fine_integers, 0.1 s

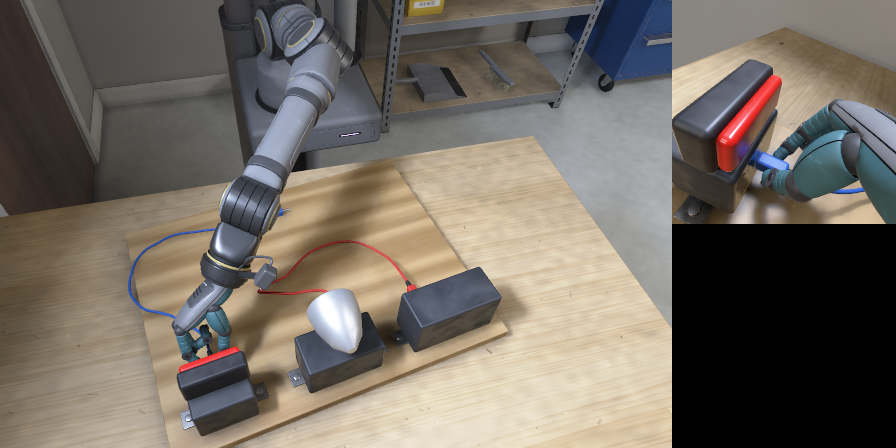R 695 -219 56, 50 11 -86, 12 -99 -6, 3, tips 12 29 104, 13 53 105, 6 37 53. Base. Camera 1035 -146 718, -62 17 -77, 24 97 2
69528,-21923,5605,-29449,-1594,-7994,328,1213,2928,10414,1294,5281,10509,570,3750,5282,0,0,0

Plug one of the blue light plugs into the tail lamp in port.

69477,-21944,5587,-29447,-1590,-7992,708,1161,2426,10413,1294,5629,10509,566,3752,5272,-28,-6,-6
